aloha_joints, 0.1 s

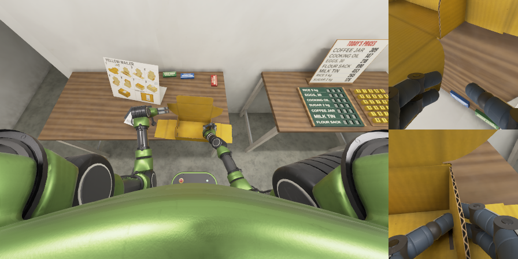R joints -16 -14 86 56 -20 45, 520 -121 28, 82 -18 -54, -15 -98 10, 0, tips 0 -6 141, 12 7 145, -12 7 143. L joints 9 -2 104 1 -71 -89, 570 205 147, 51 -59 -63, 20 79 -57, 29, tips 0 23 146, 12 -22 147, -12 -24 146. Torso joints 708. Base. Head 0 66. Camera 87 1 910, 41 0 -91, 0 -100 0
[0.160, -0.033, 1.814, 0.025, -1.232, -1.552, 0.23, 0.000, 0.023, 0.146, 0.012, -0.022, 0.147, -0.012, -0.024, 0.146, -0.272, -0.252, 1.505, 0.971, -0.351, 0.782, 0.00, 0.000, -0.006, 0.141, 0.012, 0.007, 0.145, -0.012, 0.007, 0.143, 0.708, 0.000, 0.000, 0.000, 0.001, 1.152]

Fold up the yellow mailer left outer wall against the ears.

[0.191, -0.057, 1.750, -0.039, -1.157, -1.578, 0.29, 0.000, 0.027, 0.146, 0.012, -0.025, 0.147, -0.012, -0.028, 0.146, -0.274, -0.244, 1.457, 1.075, -0.337, 0.669, 0.00, 0.000, 0.013, 0.130, 0.012, -0.014, 0.135, -0.012, -0.007, 0.136, 0.706, 0.000, 0.000, 0.000, 0.000, 1.151]
